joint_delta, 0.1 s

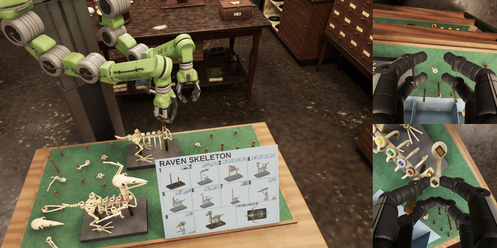R joints -33 39 37 31 131 136 49, 569 125 211, -1 2 -100, -39 92 2, 10, tips 18 -13 145, 18 13 146, -18 5 146, -18 -4 146. L joints 19 -18 67 72 130 147 -11, 489 300 182, 19 -9 -98, 44 90 0, 24, tips 18 20 147, 18 -20 146, -18 -19 146, -18 19 146. Torso joints 838. Base. Camera 1314 -307 979, -59 42 -69, 61 79 -4

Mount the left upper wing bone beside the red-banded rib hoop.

R502500493501502494504490t500519491i500474487m500472483r500528483 L500500500500500500500501i500500500m500500500r500500500 B500500500
